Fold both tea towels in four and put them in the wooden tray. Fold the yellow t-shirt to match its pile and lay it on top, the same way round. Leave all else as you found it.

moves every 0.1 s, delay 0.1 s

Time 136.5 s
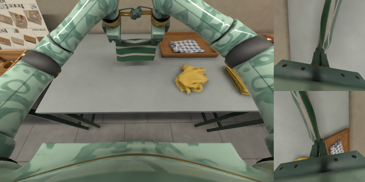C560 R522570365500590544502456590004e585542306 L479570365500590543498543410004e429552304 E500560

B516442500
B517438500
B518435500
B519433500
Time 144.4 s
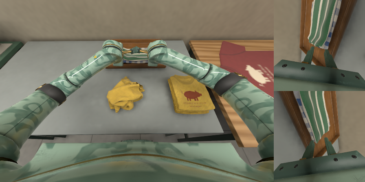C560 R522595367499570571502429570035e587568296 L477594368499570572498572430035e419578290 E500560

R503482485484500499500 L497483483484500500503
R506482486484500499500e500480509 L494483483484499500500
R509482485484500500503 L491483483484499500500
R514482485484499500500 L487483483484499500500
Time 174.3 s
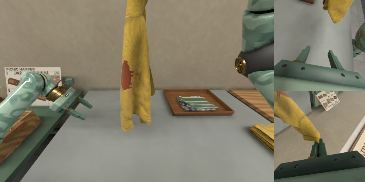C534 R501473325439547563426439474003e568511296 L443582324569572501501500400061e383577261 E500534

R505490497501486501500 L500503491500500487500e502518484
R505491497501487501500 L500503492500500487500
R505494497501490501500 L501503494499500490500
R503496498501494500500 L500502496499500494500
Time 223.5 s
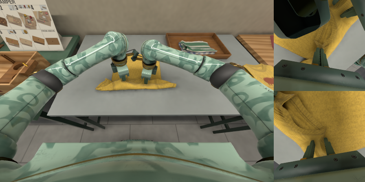C560 R516615334500600500526500597031e581562301 L482606331500600500535500406001e420567297 E500560

hold
R500502500500500500493
hold
hold
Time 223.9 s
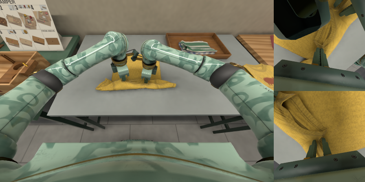C560 R516615334500600500526500597019e581562301 L482605331500600500535500406001e420567297 E500560

R501502500500500499494
hold
R501502500500500500497
hold
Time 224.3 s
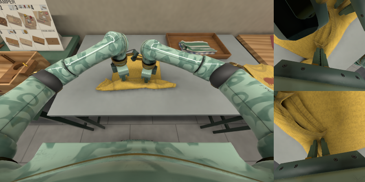C560 R516615334500600500526500597011e581562301 L482605331500600500535500406001e420567297 E500560

hold
R501502500500501500497
hold
hold
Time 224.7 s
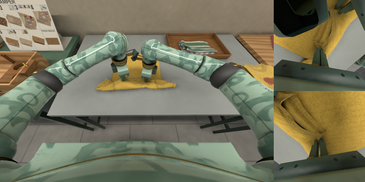C560 R516615334500600500526500596007e581562301 L482605331500600500535500406001e420567297 E500560

R501502499500500499495
hold
hold
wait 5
R501497498500499500500 L500499499500501500500
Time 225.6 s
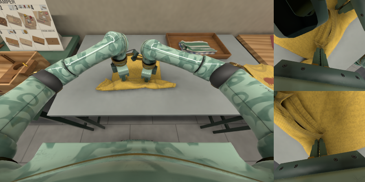C560 R516615334500600500526500596004e580562301 L482605331500600500535500406001e420567297 E500560

R501491496500498500500 L500498498500502500500
R501485494500497500500 L500496496500503500500
R501481493501496500500 L500495494500505500500
R501482491501495500500e505493501 L501494493501506500500
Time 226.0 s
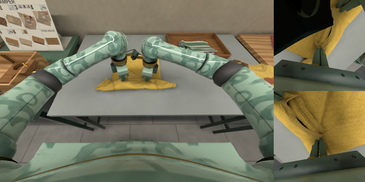C560 R516609332500600501522499598004e583558302 L483604330500600500530500405001e420566297 E500560

R501484489501494499500 L501494491502506500500
R502486487503494499500 L501494489503507500500e497502498
R502487485504494500500 L501493487504507501500
R501488483504493500500 L502492484505508501500
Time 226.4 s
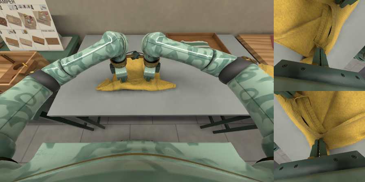C560 R517603326500600505513495599004e586556301 L483602325500600505520505402001e418566297 E500560

R502490482504493499500 L502491482504508500500
R501494485503495499500 L501493485503506500500
R501496489502497500500 L501495490502504500500
L500498495
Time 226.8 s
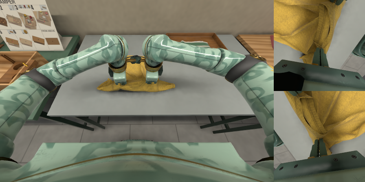C560 R518600320500600510505490599004e589554301 L484599319500599510511510401001e416564297 E500560

L500499498
hold
hold
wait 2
R500502499500500500510
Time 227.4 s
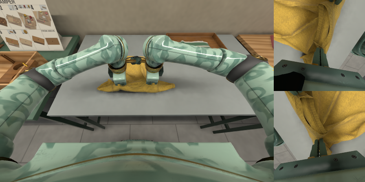C560 R518600320500600510505490599004e589554301 L484599319500600510511510401001e416564297 E500560

R500504498500500500523
R501505498
R501506499500499500513
R501506499
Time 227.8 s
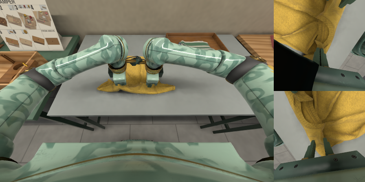C560 R518602319500600510505490599039e589555301 L484599319500600510511510401001e416564297 E500560

R501505499
hold
R500500499
hold
hold
